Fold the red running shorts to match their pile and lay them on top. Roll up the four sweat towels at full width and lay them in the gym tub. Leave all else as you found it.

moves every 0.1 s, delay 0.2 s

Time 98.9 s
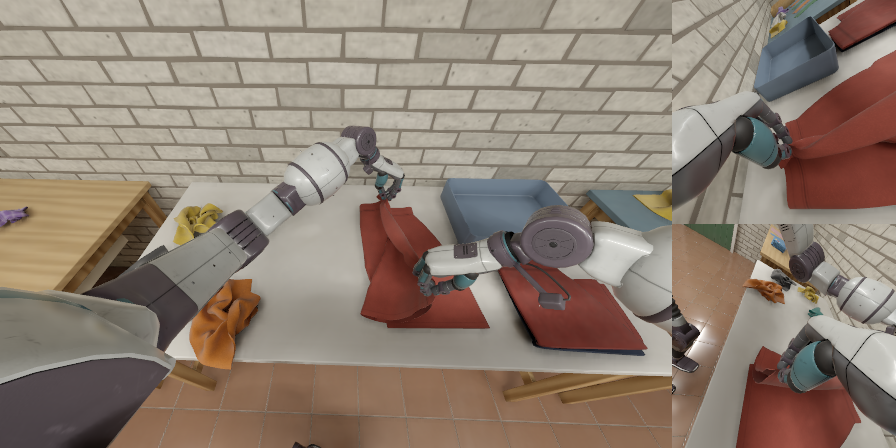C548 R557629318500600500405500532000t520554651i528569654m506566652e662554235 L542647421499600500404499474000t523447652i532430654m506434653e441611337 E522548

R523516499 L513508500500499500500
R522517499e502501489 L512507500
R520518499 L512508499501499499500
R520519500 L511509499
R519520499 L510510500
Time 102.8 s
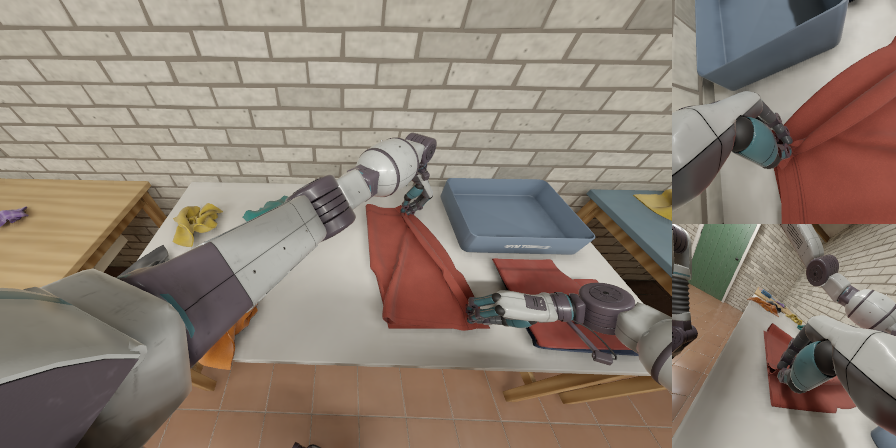C548 R595663316454588511414452519000t520554651i528569654m506565652e661577212 L563663421454588488415453478000t523447651i532430654m506434653e493587341 E522548

hold
hold
hold
R501500500
hold
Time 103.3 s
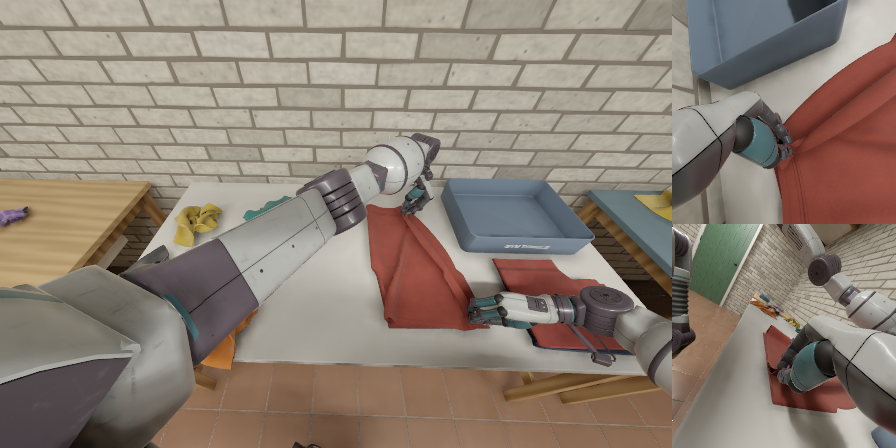C548 R595664316451587512416450519000t520554651i528569654m506565652e660578212 L564663421452587488416450479000t523447651i532430654m506434653e497583341 E522548

R501501499 L500499500
hold
R501500500
hold
hold
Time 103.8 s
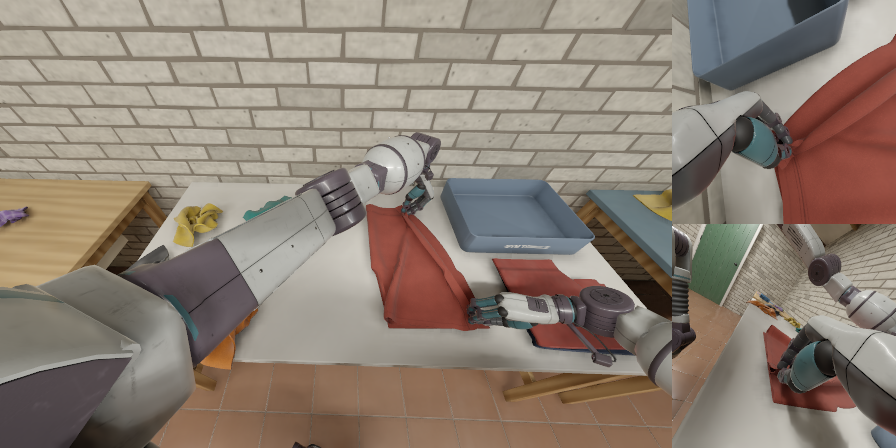C548 R596664316451587512416450519000t520554651i528569654m506565652e660578212 L564663421452587488416450478000t523447651i532430654m506434653e496583341 E522548

hold
R500499500t504523490i501482493 Lt502476489i497519492m500505497
R501498500499500499500t503511496i501490497m500499500 L501499500500500499500t500489495i498511496m500501499
Rt501494501i501501500m500506502 L501498500500500498500t499505500i498500499m500494501
R501498500t500492502i500502501m500505502 L501498501500500498500t499508502i499500500m500495502
R501498499500500499500t501488502i500506500m500508501 L501499500500500498500t499512502i499496500m500491502
R502498500t501493501i500503500m500503500 L501499500500500498500t499510502i500496501m500495501
R501498500499500499500t500494500i500504500m500504500 L500499500500500498500t499508500i501494500m500494500
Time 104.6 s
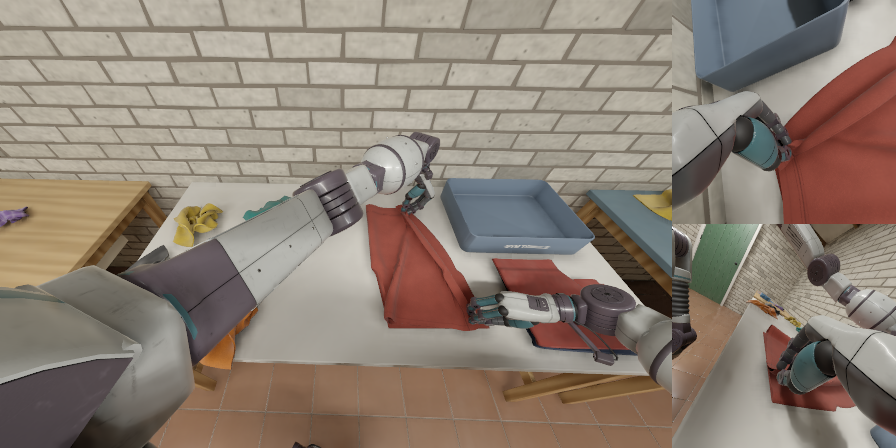C548 R596663316452587511415451519003t521547653i529570655m506570654e661577212 L564662421454588488415452478003t522453652i529429654m506429654e494584342 E522548

R501498500t500499500i500501500m500501500 L501498500t500501500i501499500m500499500
R501498500500500499500t500497500i500504500m500504500 L501498500500500498500t500502500i500496500m500497500
R501499500500500499500t500494500i500507500m500507500 Lt500505500i500494500m500494500
Rt500493500i500507500m500507500
hold
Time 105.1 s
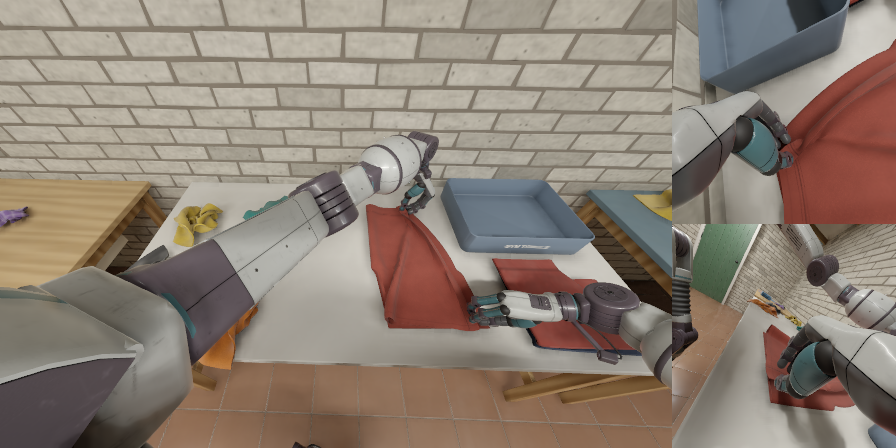C548 R597663316454588510414453520014t521540653i530575654m506575654e661576212 L565662421456589489413455478017t521461653i530424654m506423654e492586342 E522548

hold
hold
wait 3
R499500500
L499500500
hold
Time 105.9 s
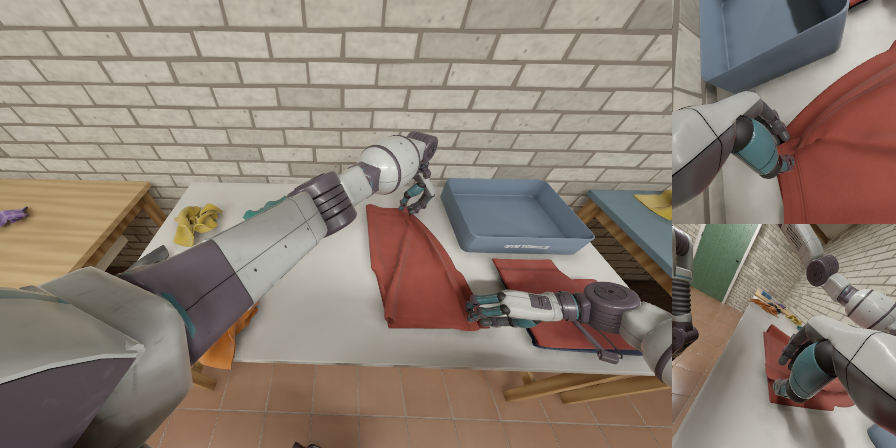C548 R597662316454588510414453520028t521534653i530582654m506582654e661576212 L565661421457590489413455478027t521466653i530418654m506418654e492586342 E522548

hold
hold
R504499500499500498500t500499500i500502500m500501500 L503500500501499497500t500502500i500499500m500499500
R508499500499501497500t500498500m500502500 L507499500502499494500i500498500
R511498500499502495500t500497500i500503500m500503500 L509499499503498492500t500503500i500497500m500497500
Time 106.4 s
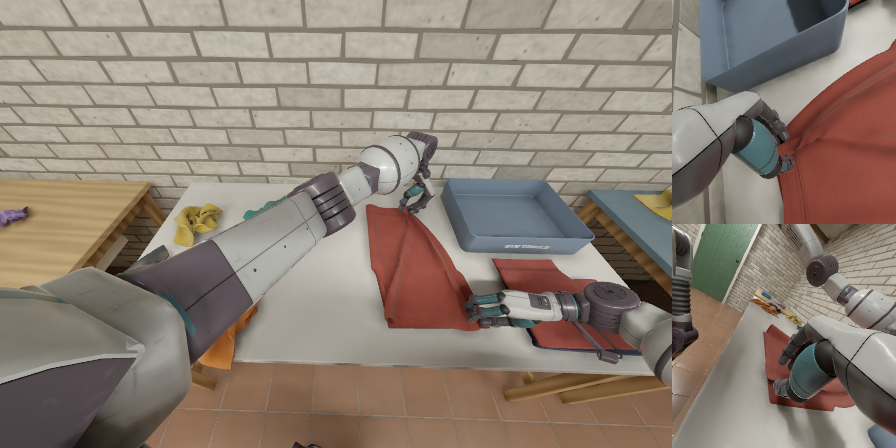C548 R597662316454588510414453520028t521534653i530582654m506582654e661576212 L565661421457590489413456478028t521466653i530418654m506418654e491586342 E522548

R513498500498503493500t500498500m500502500 L510498498503496490500i500498500m500498500
R514497500498504492500t500496500i500504500m500504500 L509496498503496489500t500504500i500496500m500496500
R513496501498504492500t500498500i500501500m500502500 L509496497503496489500t500502500i500498500m500499500
R510494501498504492500t500496500i500503500m500504500 L507495496503495490500t501504500i500496500m500497500
R507493503497505491500t500498500m500501500 L506494496503494491500t501502500i500499500
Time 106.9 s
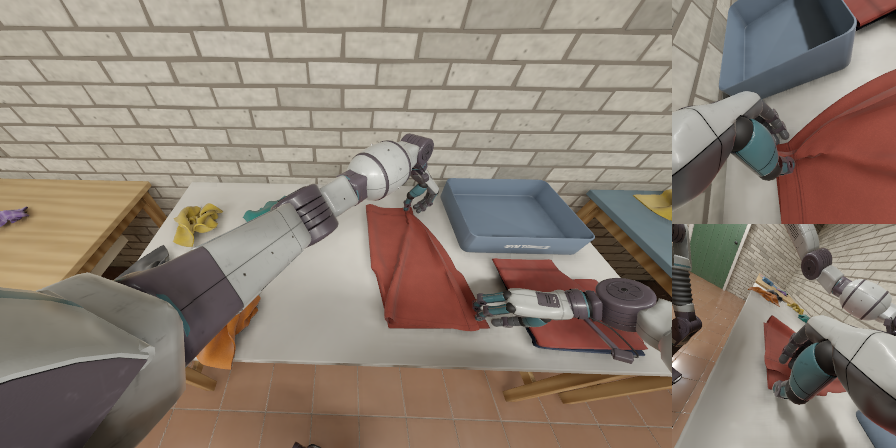C548 R605661316467594509410466526037t521530653i530587654m506587654e663571209 L571660421475597493408474470036t521470653i530413654m506413654e480596341 E522548

R506490503496506491500t500497500i500503500m500503500e504483498 L504490495503493492500t500504500i500497500m500497500
R505486503496507491500m500501500 L504487493502492493500t500502500i500499500
R505483503496507492500t500497500i500503500m500503500 L502485493502492494500t500503500i500497500m500497500
R504481503496507492500i500502500m500501500 L502483492502493494500m500498500
R504480503497506492500t501498500i500502500m500502500 L500483491502494495500t500502500i500498500m500498500
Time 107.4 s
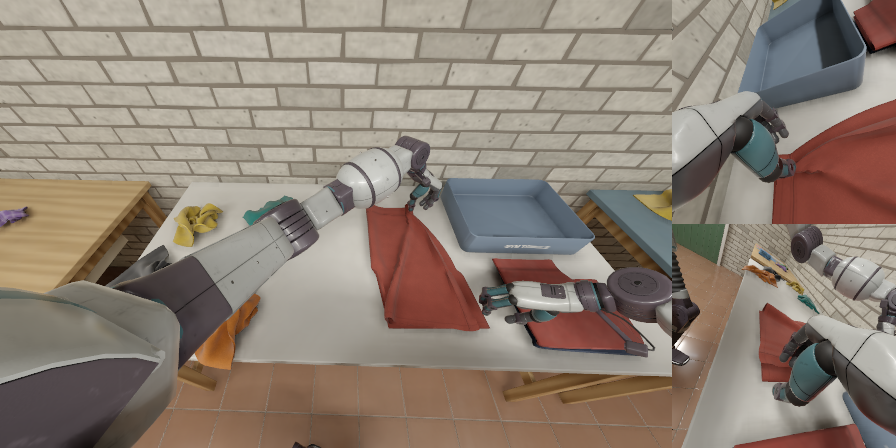C548 R608656317482598506409481537042t521527653i530589654m506590654e664564208 L574655418488599496410488458043t521474653i530411654m506410654e471604340 E522548

R502479503497506493500 L500482491502494495500t500502500
R501479503497506494500t500498500i500502500m500502500 L499482491502494496500i500499500m500498500
R501480503498505494500t500498500 L498482492502494496500t500502500i500498500
R501484503498503495500 L498485493501496497500
R500489502498502497500m500501500 L498491495500498498500
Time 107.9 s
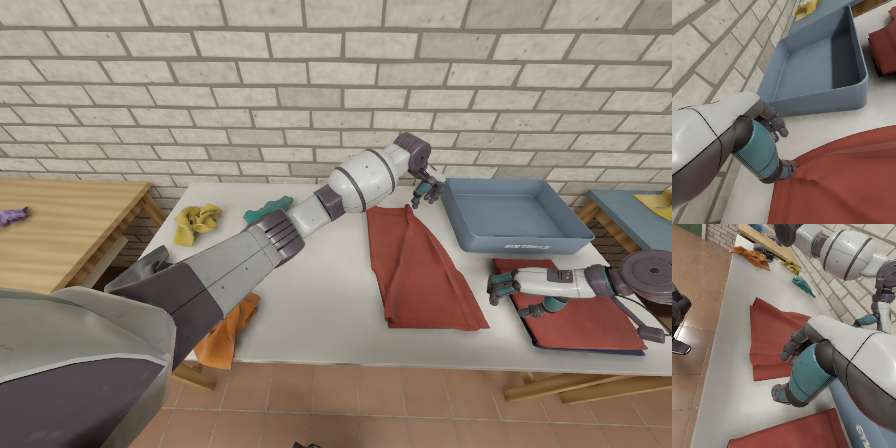C548 R610646319496600502413496548048t521524653i530592654m506592654e665557206 L575645414498600500415498447048t521476653i530408654m506407654e463609338 E522548

L499495499500499499500
hold
R500500500
Re501496500
Le498498502
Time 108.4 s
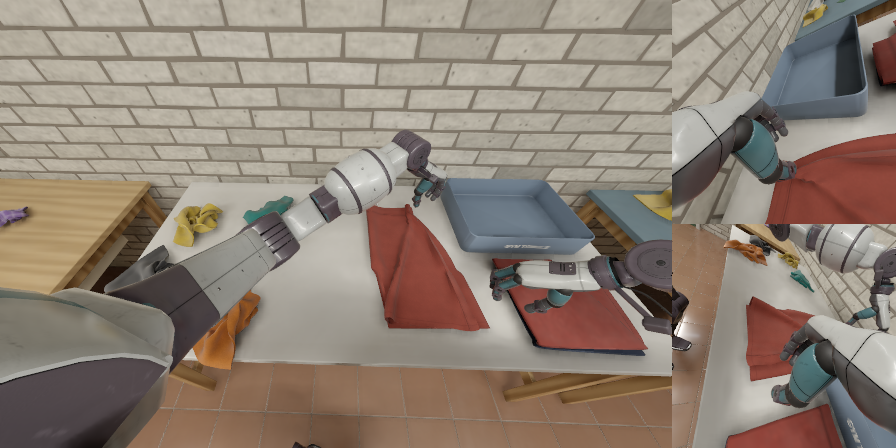C548 R610642319500600500414500551050t521523653i530593654m506593654e666555206 L574642412501600500417501444050t521477653i530407654m506407654e459611337 E522548

hold
hold
R495500503500502500500 L495500499500499500500
R490499508500505500500 L488499499
R484497513500507500500 L479498499500498500500
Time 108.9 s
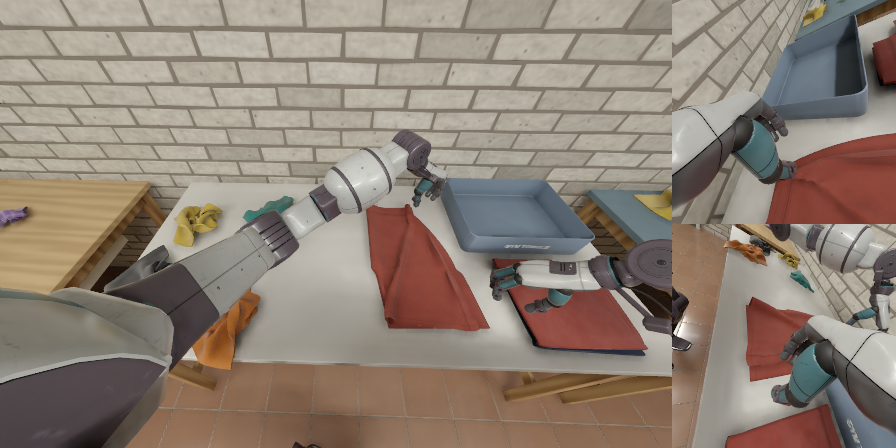C548 R610641319500600500414500551050t521523653i530593654m506593654e666554207 L574642412500600500417501444050t521477653i530406654m506407654e459610337 E522548

R478497518500509500500t500499500 L472497498500498500500
R472496522500511500500 L465497498499497500500
R468495526501513500500 L460496499499497500500
R465495528501513500500e497499530 L458496498500497500500
R465495528501514500500i500501500m500501500 L458496497500496500500t500501500m500499500
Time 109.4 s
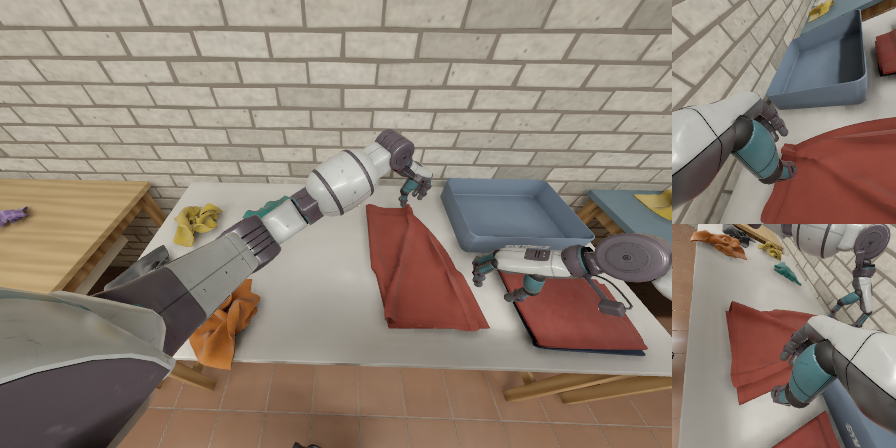C548 R599640328500600499424500565051t521522653i530593654m506593654e665555214 L560640411501600501420501441050t521477653i530406654m506407654e448613336 E522548

R466495527501514500500 L457495497499496500500
R466495527501514500500 L457496498499497501500
R466495528501514500500 L458496498499497501500i500499500
R466495528501514500500t500499500i500501500e489507538 L458495498499497500500
R466496528500514499500 L457496498499496500500
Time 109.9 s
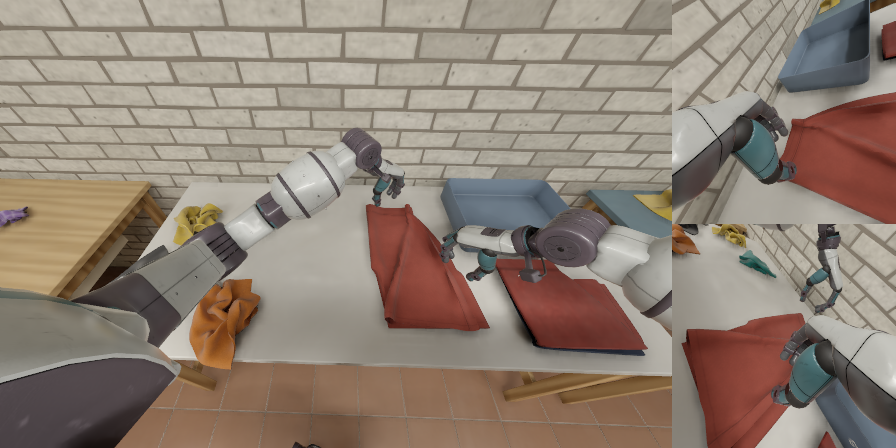C548 R580638343500600499443500582052t521522653i530594654m506594654e662557231 L537638409500600501423501436051t521478653i530406654m506406655e428616332 E522548

R466495528500514499500 L457496498499496501500t500501500e463494492
R466495528501514500500 L458495498499497501500
R466495528501514500500t500499500m500501500 L458495498499497500500i500499500m500499500
R466497527501514499500 L458497497499496500500
R466495528501514499500i500501500e475510542 L457495498500496500500t500501500
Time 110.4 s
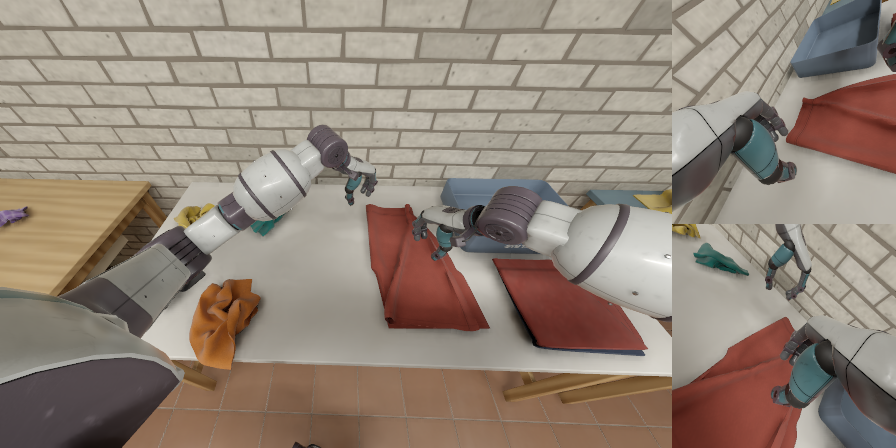C548 R562635357499600499466500594053t521522653i530595654m506594654e654562252 L514635407500600500428500431052t521479653i530406654m506406655e408614327 E522548

R466496528501514499500e473508542 L457495498500497500500
R467496527500514499500e471508541 L458496497499497500500
R470497524500512499500e472508535 L464497498499497500500
R476496520501510499500e475506529 L471496499500497501500
R483498515501508500500e481504521 L478497499
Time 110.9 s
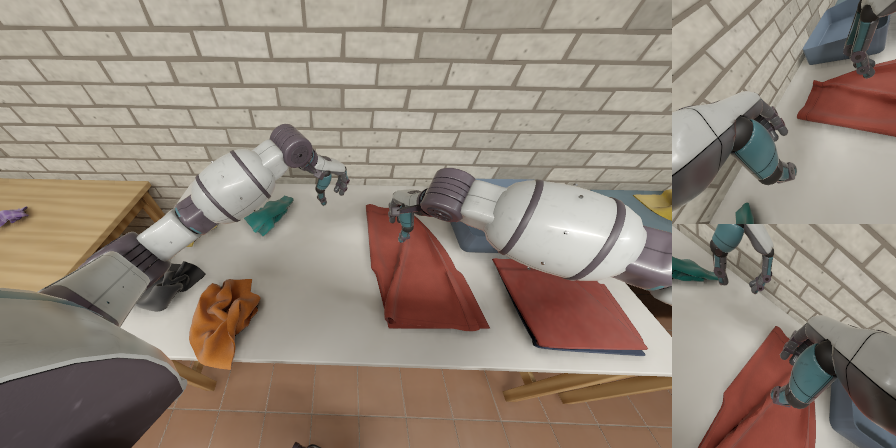C548 R544633372500600499492501600054t521521653i530596654m506595655e640568273 L491633405501600500433501426054t521479653i530405654m505405655e389610318 E522548

R488500509500505500500 L485499498499499500500
R494499505 L492499499
L497500500
R500500500
hold
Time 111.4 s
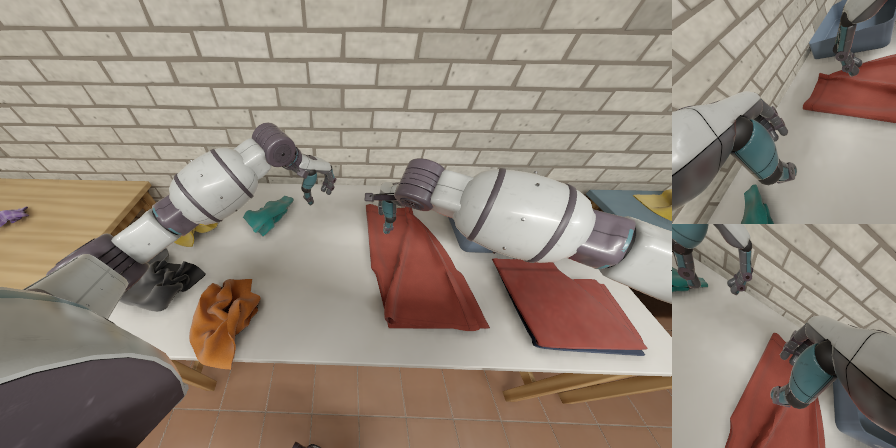C548 R536632377500600500502500600054t521521653i530596654m506595655e631569284 L482632404501600500435500424054t521479653i530405654m505405655e380607314 E522548

hold
B500499501
B500496502
B500493503
B500490504
B500487505
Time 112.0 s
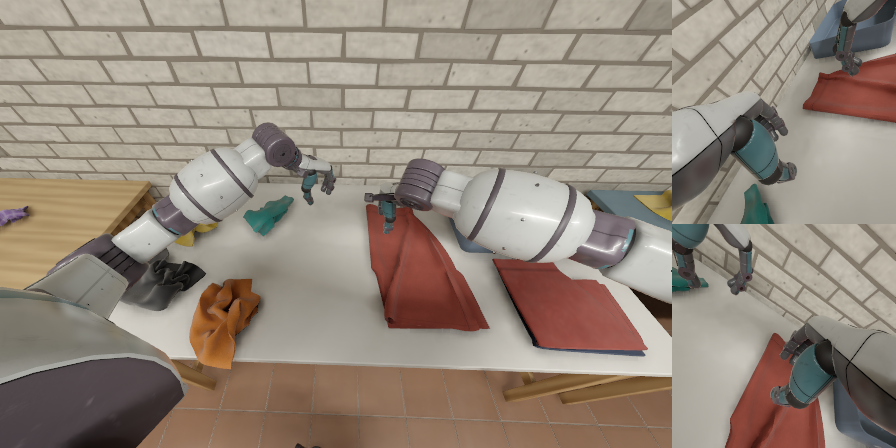C548 R536632377500600500501500600054t521521653i530596654m506595655e631570284 L483632404501600500435500424054t521479653i530405654m505405655e381607314 E522548

B499484507
B499481508
B500479509
B500477510
B499474511
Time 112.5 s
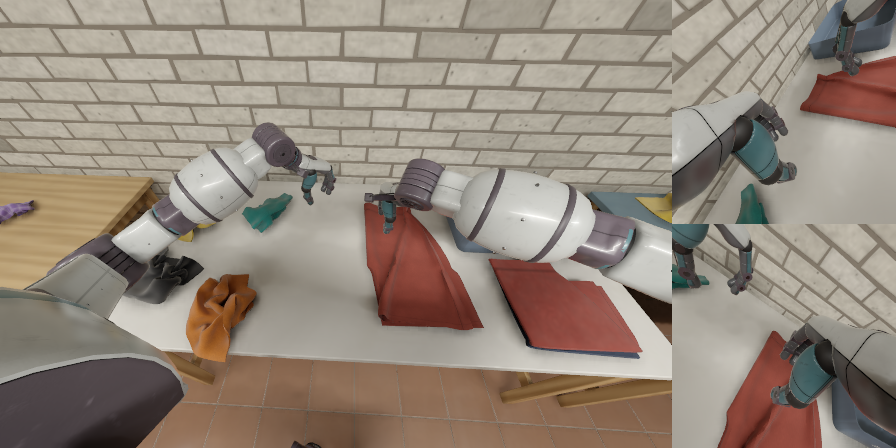C548 R536632377500600500501500600054t521521653i530596654m506595655e631569284 L482632404500600500435500424054t521479653i530405654m505405655e381607314 E522548

B499472512
B500470513
B500468513
B500466514
B499465515
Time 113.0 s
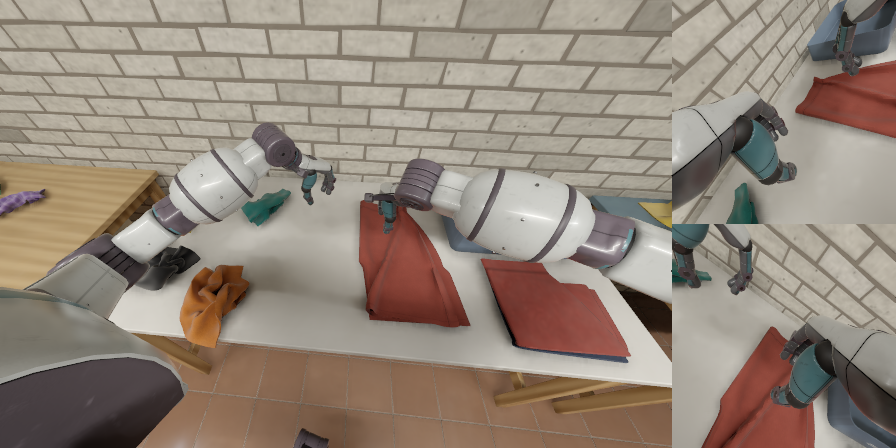C548 R536632377500600500501500600054t521521653i530596654m506595655e631570284 L482632404500600500435500424054t521479653i530405654m505405655e381607314 E522548

B499464516
B499463516
B500461516
B500461517
B500460517
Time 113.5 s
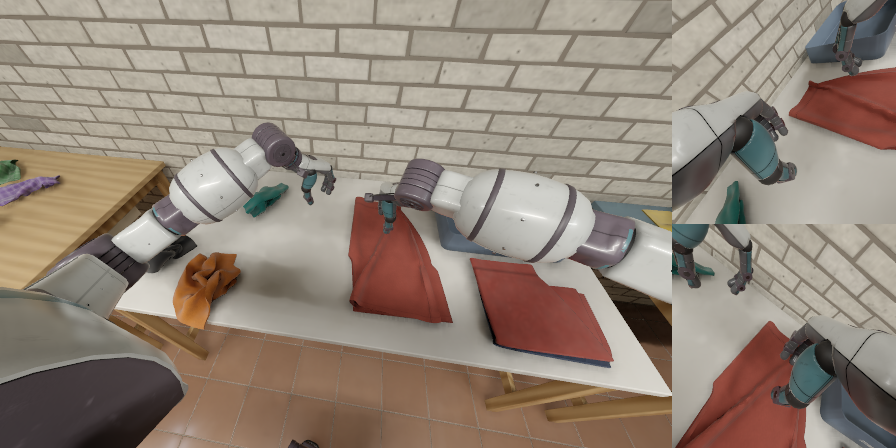C548 R536632377500600500501500600054t521521653i530596654m506595655e631570284 L482632404500600500435500424054t521479653i530405654m505405655e381607314 E522548

B499460517
B499460517
B500461517
B500461517
B500461516
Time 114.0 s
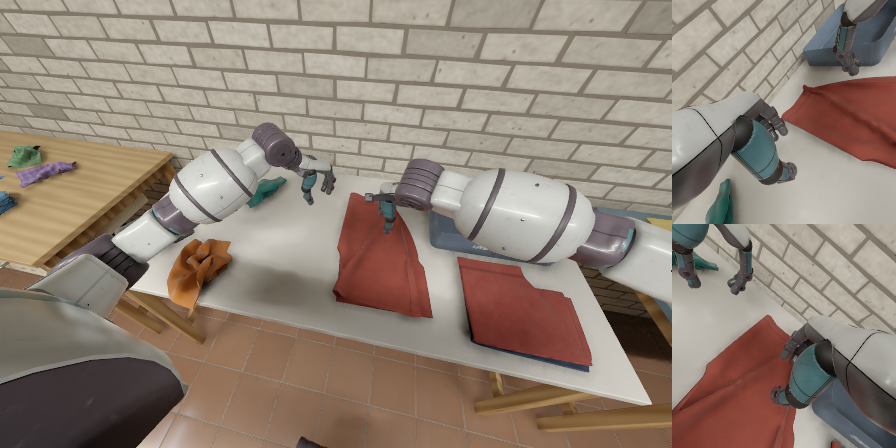C548 R536632377500600500501500600054t521521653i530596654m506595655e630570284 L482632404500600500435500424054t521479653i530405654m505405655e380607314 E522548

B499462516
B499463516
B499465515
B500466514
B500468514
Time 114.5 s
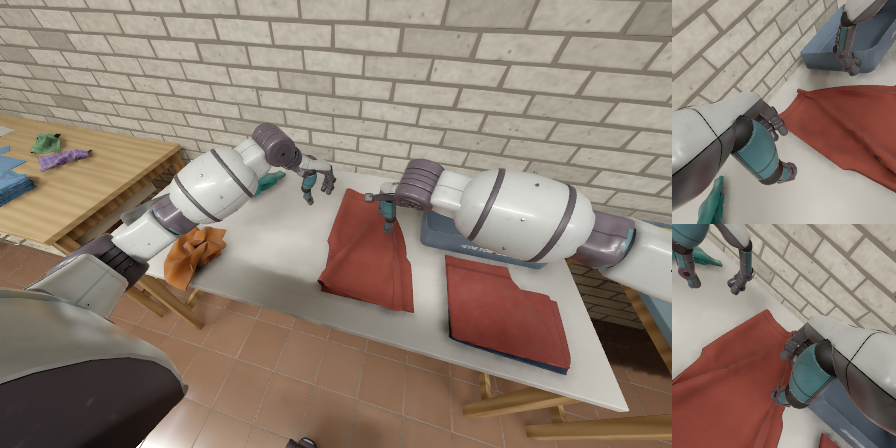C548 R536632377500600500502500600054t521521653i530596654m506595655e630569284 L482632404500600500435500424054t521479653i530405654m505405655e380607314 E522548

B500469514
B499471512
B499473511
B500476510
B500479509
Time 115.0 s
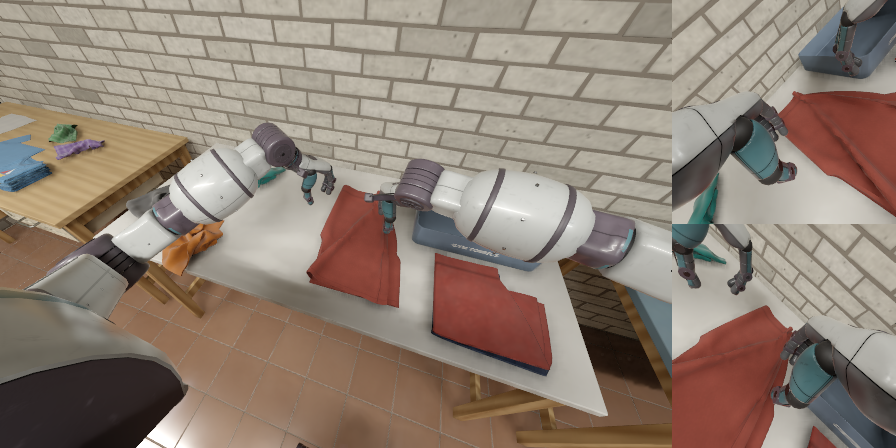C548 R536632377500600500501500600054t521521653i530596654m506595655e630569284 L482632404500600500435500424054t521479653i530405654m505405655e380607314 E522548

B500481508
B500483507
B499486506
B499489505
B500492504
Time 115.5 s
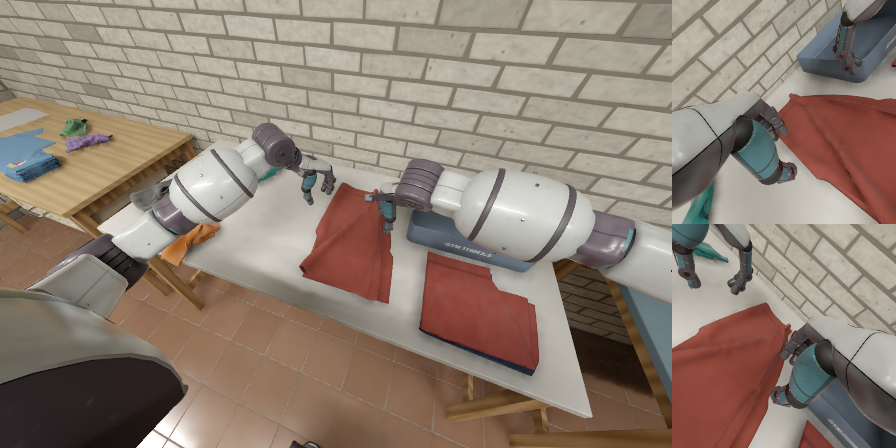C548 R536632377500600500501500600054t521521653i530596654m506595655e631569283 L482632404500600500435500424054t521479653i530405654m505405655e381607314 E522548

B500495502
hold
hold
hold
hold
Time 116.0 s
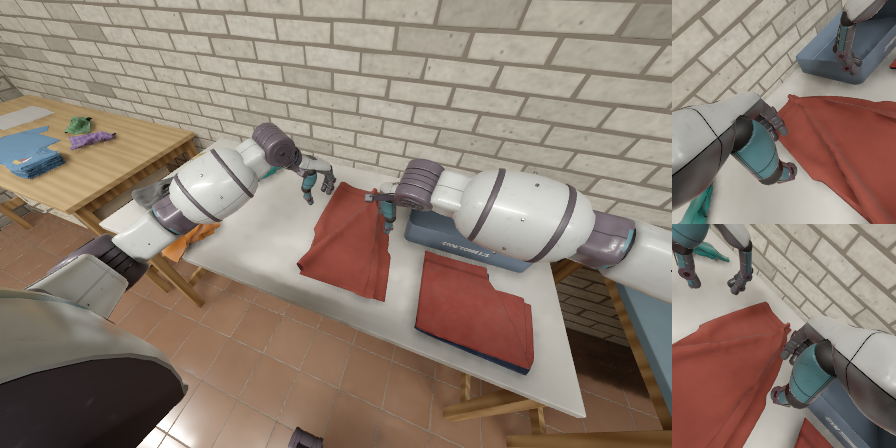C548 R536632377500600500501500600054t521521653i530596654m506595655e630570284 L482632404500600500435500424054t521479653i530405654m505405655e380607314 E522548

hold
hold
E494502
E472506
E444511
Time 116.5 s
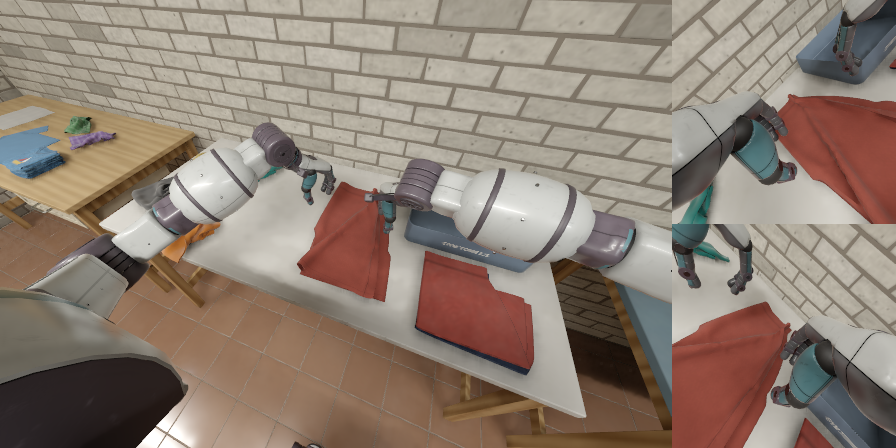C548 R536632377500600500501500600054t521521653i530596654m506595655e630570284 L482632404500600500435500424054t521479653i530405654m505405655e380607314 E522548

E423514
E422514
E443510
hold
hold
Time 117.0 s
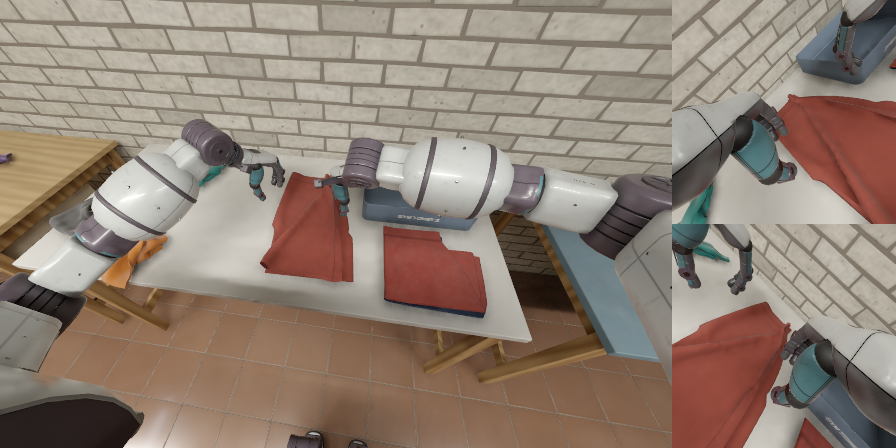C551 R496631382500600500474500597054t521521653i530596654m506595655e612569317 L436631393500600500457500410054t521479653i530405654m505405655e363606279 E506551

hold
hold
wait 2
R498503501 L501503500
R495506503500499500500 L502507500500499500500
R492510504500498500500 L502512501500498500500
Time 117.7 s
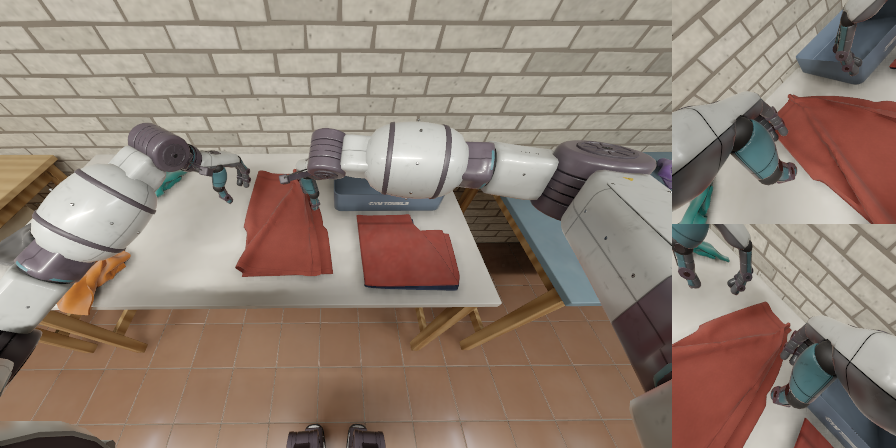C552 R479631381500600500464500593054t521521653i530596654m506595655e602568329 L419630386500600500468500405054t521479653i530405654m505405655e358606264 E500552

R490513506500497500500i500499500 L502516501500497500500
R488518506500496500500 L504521501500496500500
R487521507500496500500 L505524501500496500500t501500500
R487523506501495501500e488510502 L504524501500496500500t501499500i500501500
R489525505501495501500e490509501 L503525501500495500500m500501500
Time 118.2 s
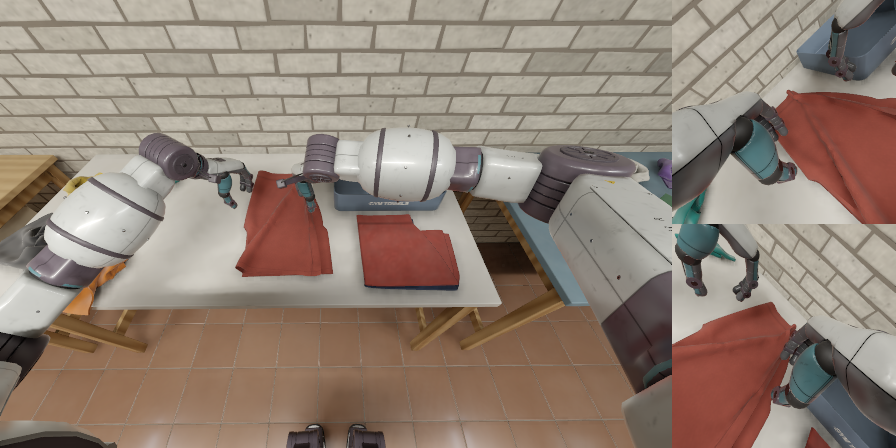C552 R475637383501600499460501592054t521521653i530595654m506595655e598572330 L421638386500600500472500404054t521479653i530405654m505405655e360609263 E500552

R490525504501496501500t500501500m500499500 L503526500501495501500t500496500i499502500
R491525503500496500500 L502526500501496501500t500499500i499500500
R493526502500497500500 L501527500500497500500
R494526502 L500526500
R495524501e493512498 L500522500t500501500
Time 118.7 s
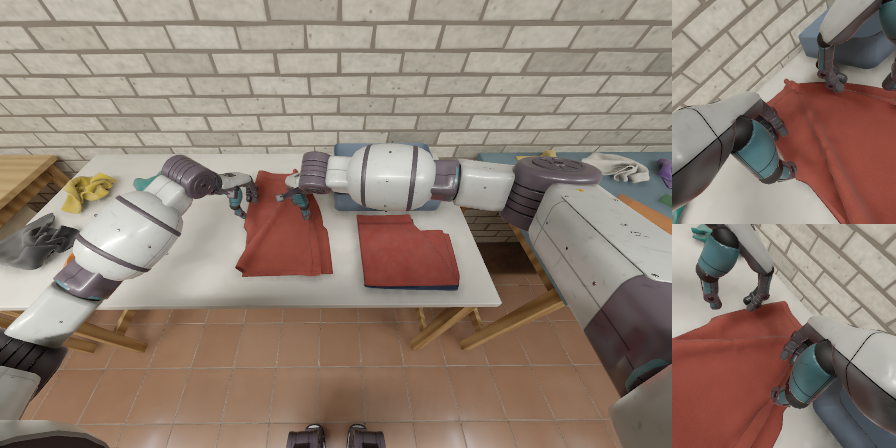C552 R468652386501600500452501588053t521521653i530595654m506594655e590579330 L422653387500600500480500402051t522477653i529406654m505406655e365616260 E500552

R497519500e495509498 L500517500
R498514499e497507498 L500512500
R499510499 L500509500
R499506499 L500505500
hold
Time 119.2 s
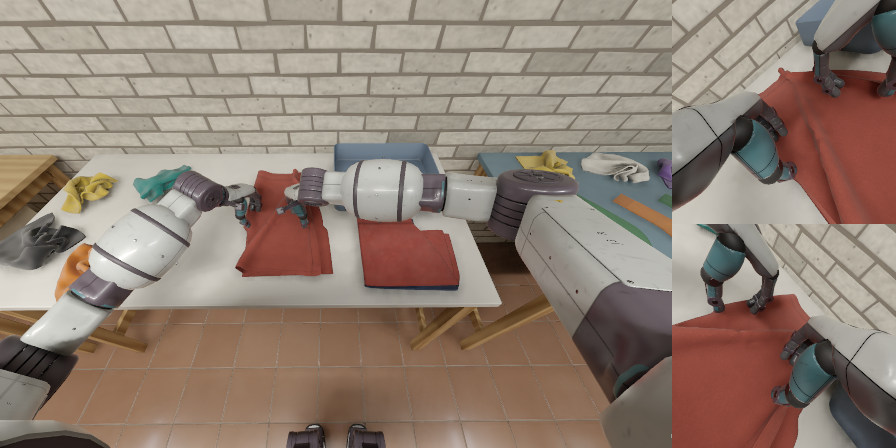C552 R466662386500600500451500587053t521522653i530595654m506594655e588583329 L422662387500600500481500402052t521478653i529406654m505406655e367619259 E500552

hold
hold
L500501500
L500502500
L500503500
L500503500
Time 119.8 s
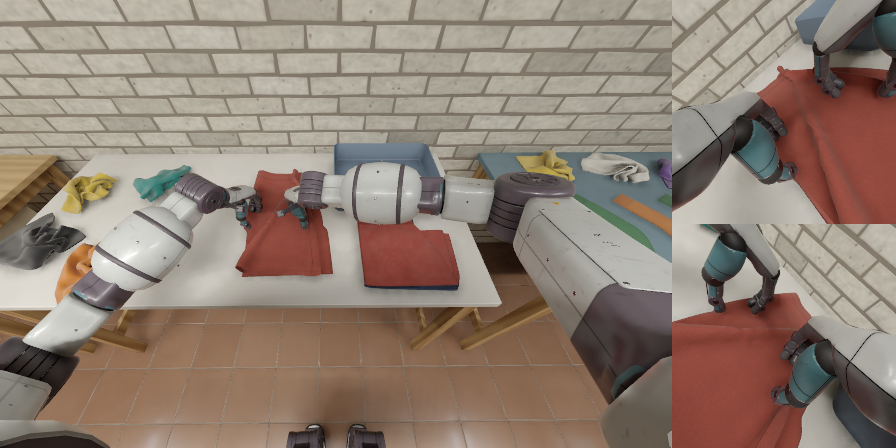C552 R466663386500600500451500587053t521522653i530595654m506594655e587584329 L422664387500600500481500402052t521478653i529406654m505406655e367619258 E500552

L500503500
L500503500
L500503499
L500503499
L500503500i501500500
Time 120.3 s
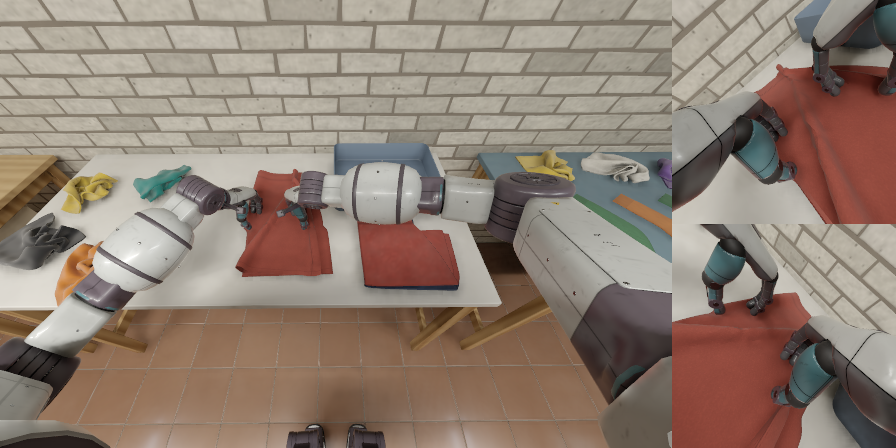C552 R466663386500600500451500587053t521522653i530595654m506594655e588584329 L422665387500600500481500402052t522478653i529406654m505406655e368620258 E500552

R500500500 L500503500
L500503500
Lm501500500
hold
Lt499501501
hold
Lm500499500
hold
R500501501 Li500500501
R500503501 Lm499500500
R500504500
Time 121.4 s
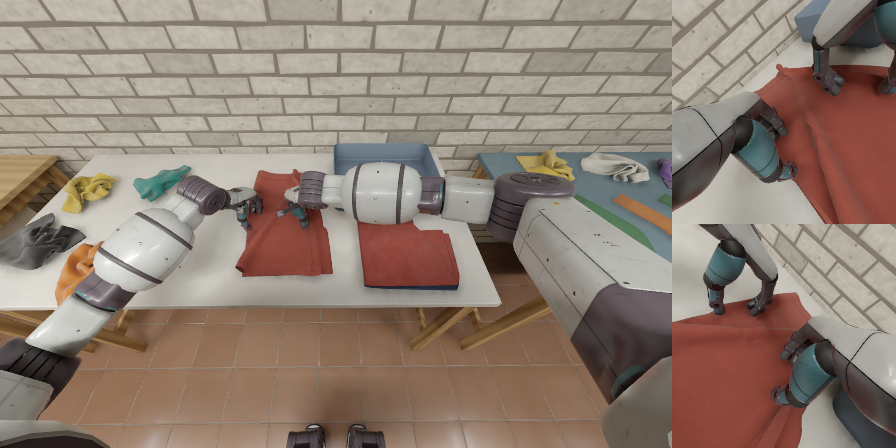C552 R466663386500600500451500587053t521522653i530595654m506594655e587584329 L422665387500600500481500402052t521478654i530406654m506406654e368620258 E500552

R499505500 Lt499501500
R499505501
R500505501 Lt499501499
R500504501 Li499499499
R500502501
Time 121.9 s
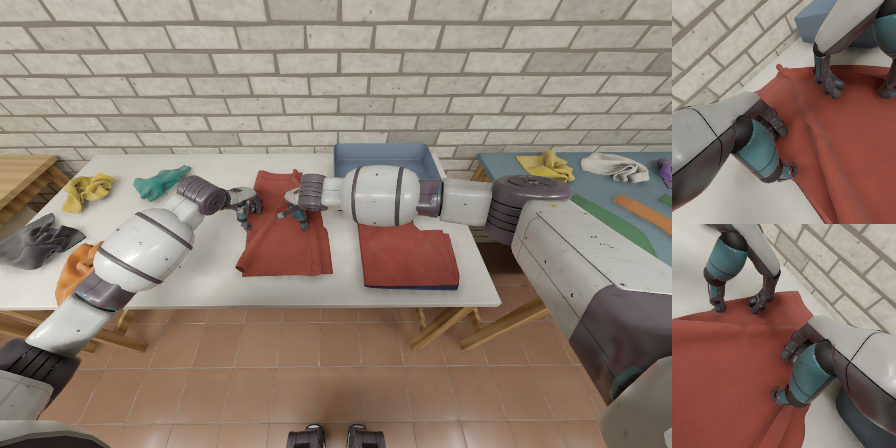C552 R466665386500600500451500587053t521521653i530595654m506594654e587585329 L422665387500600500481500402052t521478654i530406655m505406654e368620258 E500552

hold
R500501501
R501501501
R502501501500501500500 Lt500501501m501500501
R504501501500502500500i500499500m501501500 Li501500501
R506501501500504500500
R507501501500504500500
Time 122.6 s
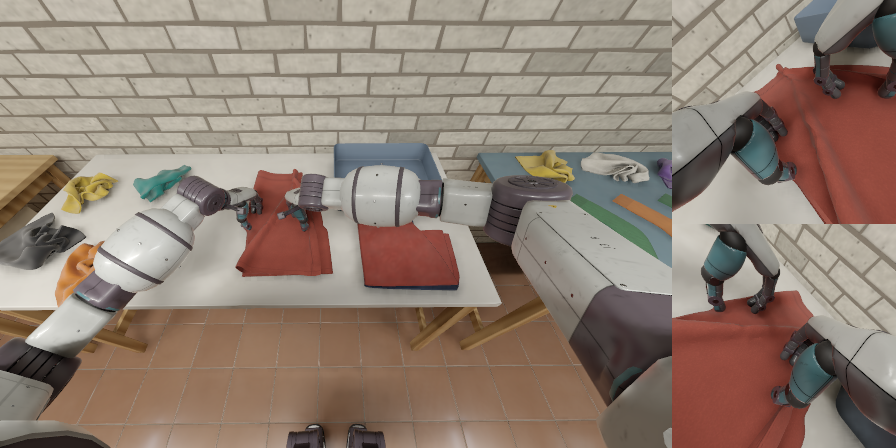C552 R466665386500600500452500588052t521521653i530594654m506594654e588586329 L422665387500600500481500402052t521478653i529406654m506406655e368620258 E500552

R507502501500504500500
R507502501500504500500t500500501 Lm500499500
R507501501500504500500m499500501
R507501501500504500500 Li500500499
R507502501500504499500
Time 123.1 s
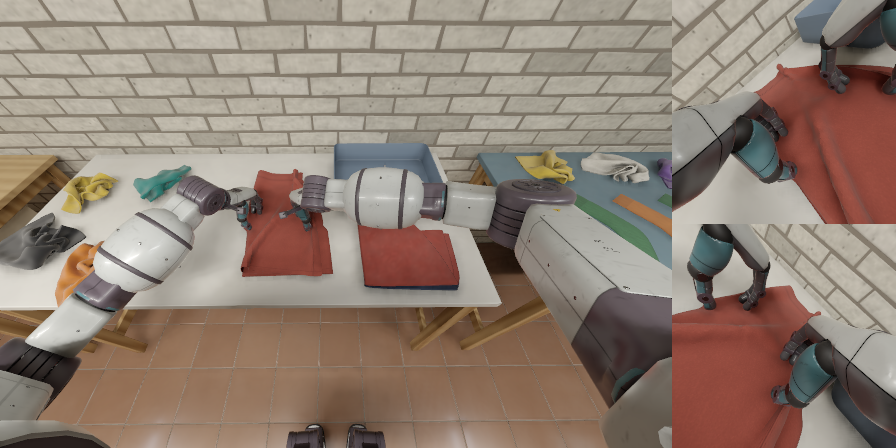C552 R470665387499600500459500591051t522522653i530594654m507595654e590587327 L422665387500600500481500402052t521478654i530406655m506406655e368620258 E500552

R507502501500504499500i500501500 Lm500499499
R507502501500504500500m500499500 Lt499502500
R508502501500505500500t499498499
R508501501500505500500m500499499 Lm499500500
R507501501500504500500
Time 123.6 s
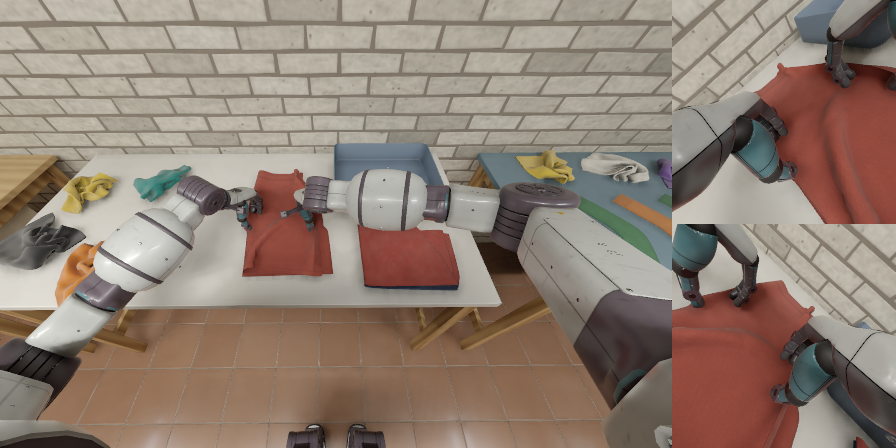C552 R473665387499600500466500594051t522523654i530595654m506595655e591588326 L422665387500600500481500402052t521478653i530406654m506405654e368620258 E500552

R507502500500504499500 Lm499500501
R506501500500504499500t499499500i500499500m499500500 Li500500501m500500501
R505501501
R503501501500501500500 Lt500502499
hold
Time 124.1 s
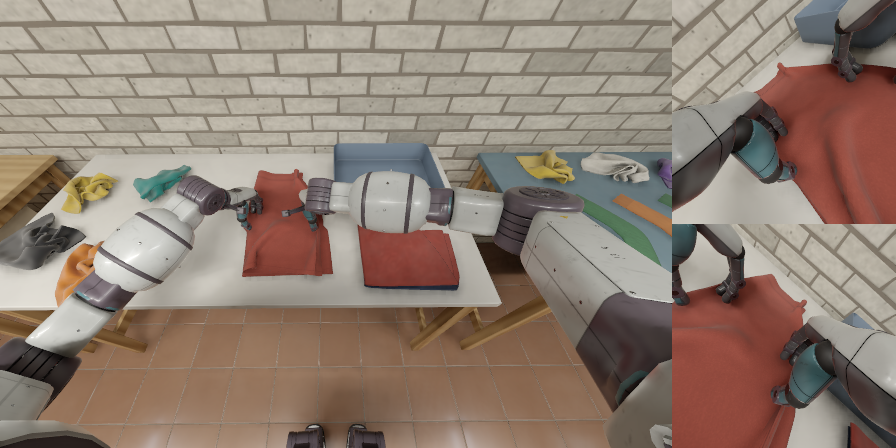C552 R476665387500600500472500596052t522522653i530595654m506594654e593589325 L422665387500600500481500402052t521478653i530406654m505406654e368620258 E500552

Rm500501500
Li500499500
Rt499499501 Lt500500501
R501502500m501501501 L500504500
R501503501 Lt500499501
R500504501i500500501 L500505499m501500500
R500504500t499498500 Li499499500
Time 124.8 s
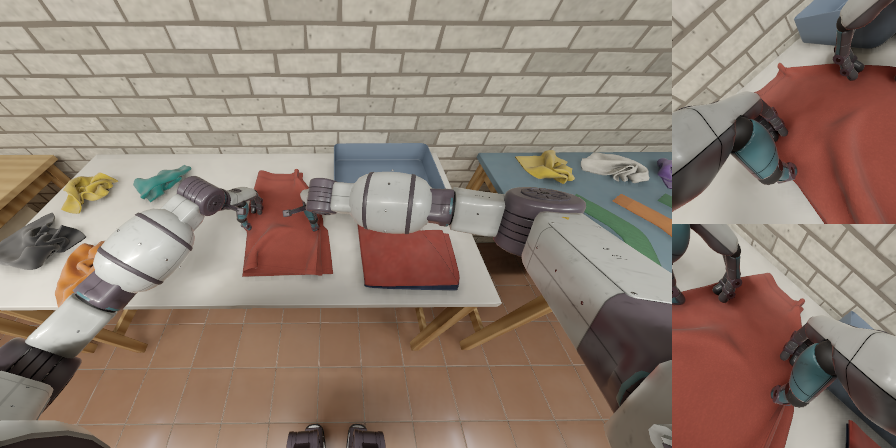C552 R477665387500600501473499596052t522522654i530594654m506594655e593590325 L422665387500600500481500402053t521479653i530406655m505406655e368620258 E500552

Ri500501500
R500505501
Rt500502500i500497500m500499500 Lt500499500i500501500
Rt500507499i500494499m500498499 Lt501491499i500506499m500503499
Rt501513498i500491499m500496499 Lt502482497i500512498m500506499
Rt501515497i500489498m500495499 Lt502477495i500515497m500508498
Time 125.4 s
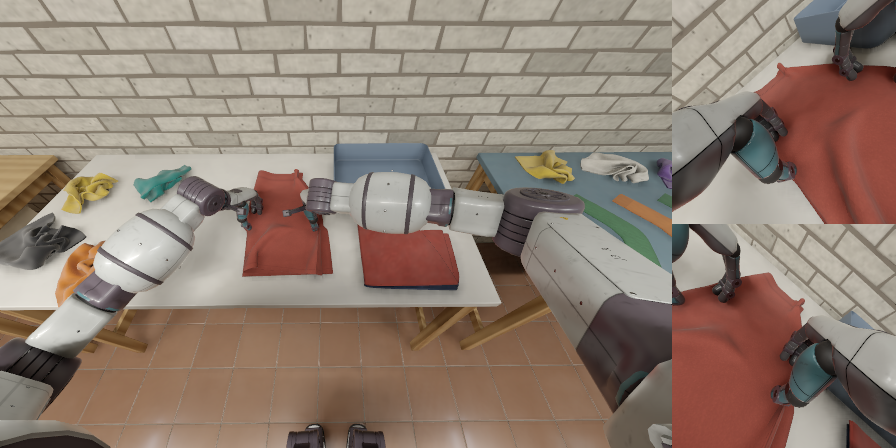C552 R477665387500600501473499596051t521522654i530593655m506594655e593590325 L422666387500600500481500402052t521478653i529405655m506406655e368620258 E500552

Rt502520496i499486497m500493499 L499505501t502474493i500518496m500510498
R501504500t501516496i499488497m500494499 Lt501485497i500512498
Rt500507499i499493499m500496500 L499504500t500498500i500504500m500504500
Rt499498501i500499501 Lt499505502i500500501m499502501
R500504500t499494502i500502501 L500504499t499507502i500499501
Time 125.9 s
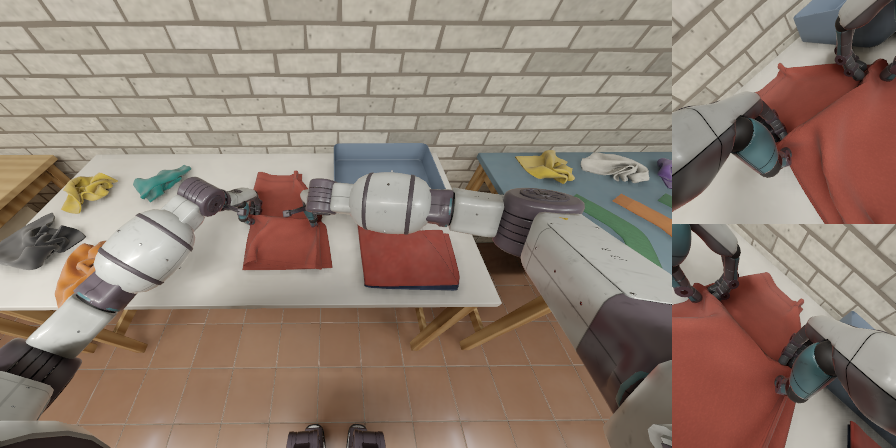C552 R477666387500600501473499596020t523542650i530579652m506586653e593590325 L422666387500600500481500402012t523452648i530423652m506416652e368620258 E500552

R500504500499501500500t499494502i500502501m500499501 L500505500t499507503i500498501m500501501
R500505499t499494502 L499506500t499506502i500498501m500501501
Rt499495502i500502501 Lt499506502i500497501m500500501
Rt500495501i500502501 Lt499506502i500497501
R501505500t500494501i501505501m499501501 L499506500t499508502i500495501m500498501
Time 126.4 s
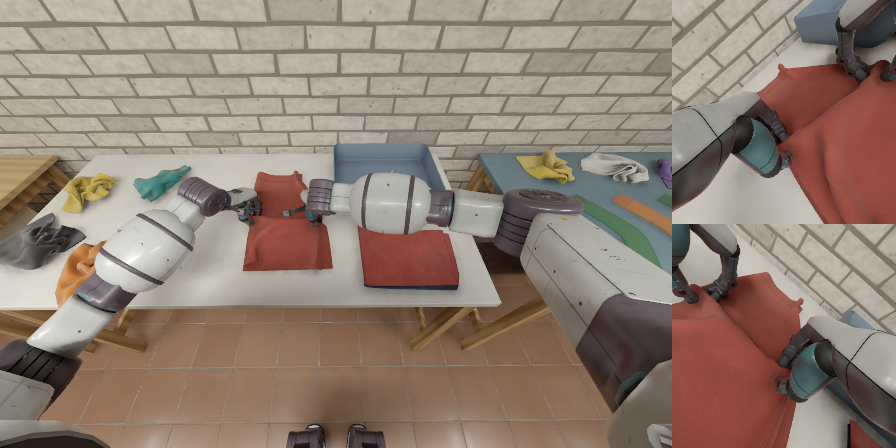C552 R477666388499600501474499597023t522539651i529579653m506585653e593590325 L422666387500600501481501402018t522458651i529422653m506418653e368620258 E500552

Rt500492501i501507501m499502501 Lt499510502i500493501m500496501
Rt499492502i500507501 L499506500t500511502i500492502m500496501
Rt499492502i500507501 Lt500511502i501493502m499496501
R500505501t500493501i500506501m500502501 L500506500t500510501i501494501
R500505501t500493501i500506501 L500506500t500510501i501495500m499498500
L500505500i500495500
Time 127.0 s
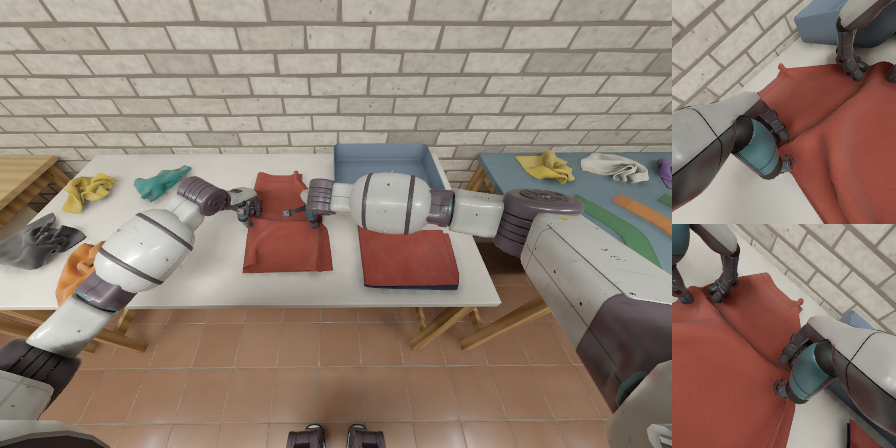C552 R477666387499600501474499597033t521532653i529584654m506586654e593590325 L422666387500600500481500402031t522466653i529416655m506413654e368620259 E500552

Rt500499500i500501500 Lt500501500i500499500m501500500
R500504500t500507499i500496500m500498500 Lt500490499i500506499m500503499
Rt501514497i500492498m500496499 Lt501479495i500514497m500507498
Rt502521495i500488497m500493498 Lt503469491i500519495m500510497
R500505500t503527492i500483495m500490497 L499505501t503473491i500517495m500509497
